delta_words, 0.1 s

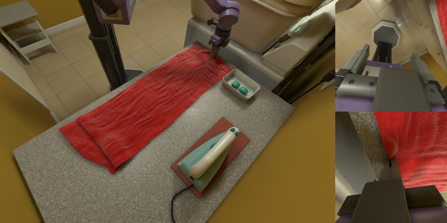R 275 562 673, 0 100 -1, -74 -1 -67, 4. L 53 277 960, 0 100 0, -5 0 -100, 94. Camera 586, 5 87 49, 100 -5 0

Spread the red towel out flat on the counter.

R right 3 down 1 away 3 tipaway 0 close 2 L right 0
